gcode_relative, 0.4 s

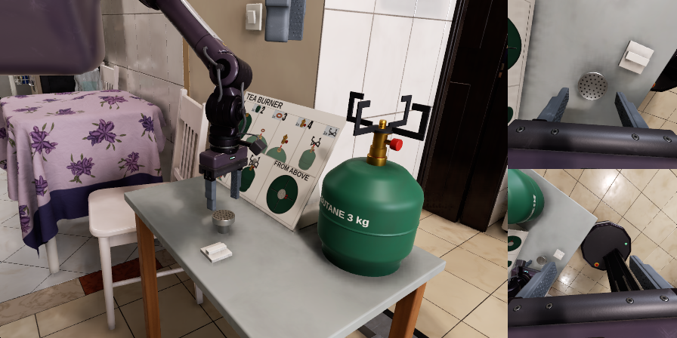R 322 -79 453, 0 0 -100, -56 -83 0, 110. L 355 267 85, -1 0 -100, -85 -52 0, 69. Camera 147 -447 450, 34 87 -36, 94 -35 4

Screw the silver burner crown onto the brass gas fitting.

T2 G91 G1 X-0.3 Y1.0 Z-2.0 A0.0 B0.1 C0.5 S69.5
